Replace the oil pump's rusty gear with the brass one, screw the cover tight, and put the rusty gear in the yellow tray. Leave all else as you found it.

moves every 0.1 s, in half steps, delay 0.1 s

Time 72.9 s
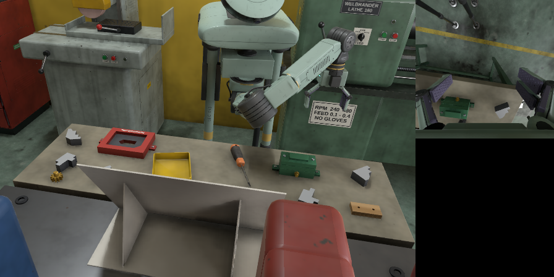C532 R610637526500600500600500500120e543619484

hold
R500494500
R500482500e500482500
R500464500e500464500
R500450500e500452500
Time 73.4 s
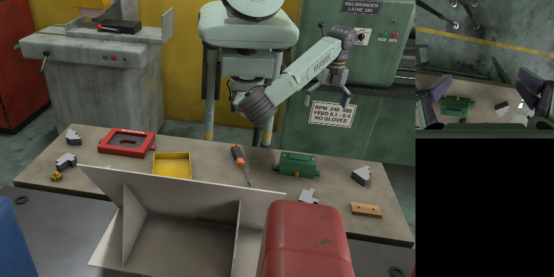C532 R610634525500600500600500500120e543617484

R500446500e501450502
R500450500e501454502
R500462500e500462500
R500472500e499466498
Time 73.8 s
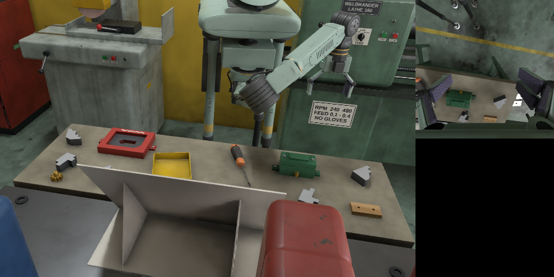C532 R610624526500600500600500500120e543607484

R500484500e497478497
hold
hold
hold
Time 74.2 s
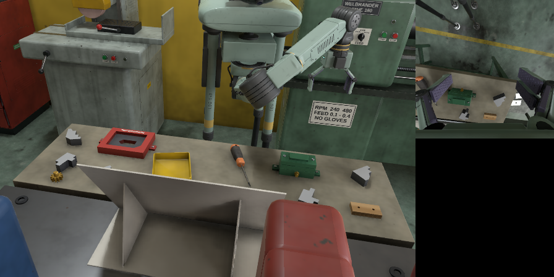C532 R610621526500600500600500500120e542603484

hold
hold
B500497500
B499490500
B498482500
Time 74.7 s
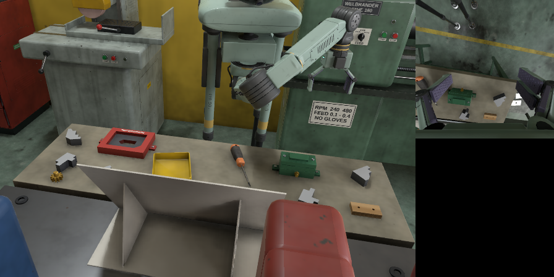C532 R610621526500600500600500500120e542603484

B497475500
B496469500
B496465500
B495461500
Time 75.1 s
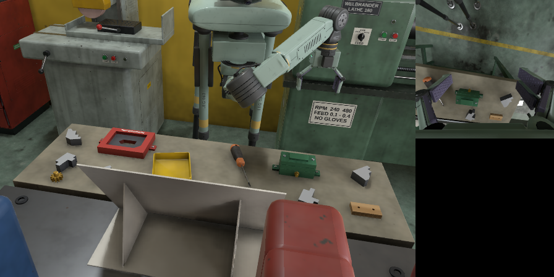C532 R599621527500600500600500500120e533603485

B495459499
B495459499
B496461500
B496464500
